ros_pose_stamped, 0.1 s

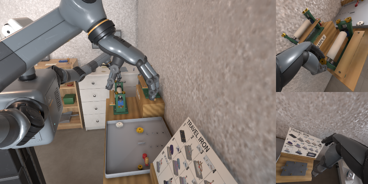R 413 -331 589, 0 0 -100, 91 -42 0, 96, tips 17 -13 122, 29 106 123, 6 107 125, -18 107 121. L 464 690 196, -1 -1 -100, -83 56 0, 21, tips 17 -27 123, 25 -66 124, 6 -64 124, -13 -40 59. Base. Camera 340 -730 775, 20 88 -44, 97 -22 1
right_pose: {position: {x: 0.4134, y: -0.3308, z: 0.5894}, orientation: {x: -0.844, y: -0.537, z: 0.001, w: 0.003}}
right_gripper: {position: 0.0960}
right_thumb: {thumb_x: 0.0168, thumb_y: -0.0127, thumb_z: 0.1219}
right_index: {index_x: 0.0291, index_y: 0.1060, index_z: 0.1235}
right_middle: {middle_x: 0.0056, middle_y: 0.1070, middle_z: 0.1246}
right_ring: {ring_x: -0.0180, ring_y: 0.1068, ring_z: 0.1211}
left_pose: {position: {x: 0.4638, y: 0.6896, z: 0.1956}, orientation: {x: 0.471, y: -0.882, z: 0.001, w: 0.005}}
left_gripper: {position: 0.0215}
left_thumb: {thumb_x: 0.0168, thumb_y: -0.0270, thumb_z: 0.1232}
left_index: {index_x: 0.0253, index_y: -0.0662, index_z: 0.1242}
left_middle: {middle_x: 0.0056, middle_y: -0.0637, middle_z: 0.1238}
left_ring: {ring_x: -0.0132, ring_y: -0.0399, ring_z: 0.0591}
base: {forward: 0.0000, left: 0.0000, turn_left: 0.000}

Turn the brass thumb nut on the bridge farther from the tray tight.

right_pose: {position: {x: 0.4124, y: -0.3309, z: 0.5897}, orientation: {x: -0.844, y: -0.537, z: 0.000, w: 0.002}}
left_pose: {position: {x: 0.4636, y: 0.6885, z: 0.1955}, orientation: {x: 0.626, y: -0.780, z: -0.002, w: 0.002}}
left_gripper: {position: 0.0262}
left_thumb: {thumb_x: 0.0168, thumb_y: -0.0244, thumb_z: 0.1232}
left_index: {index_x: 0.0251, index_y: -0.0678, index_z: 0.1242}
left_middle: {middle_x: 0.0056, middle_y: -0.0662, middle_z: 0.1238}
left_ring: {ring_x: -0.0133, ring_y: -0.0399, ring_z: 0.0597}
base: {forward: 0.0001, left: 0.0000, turn_left: 0.000}
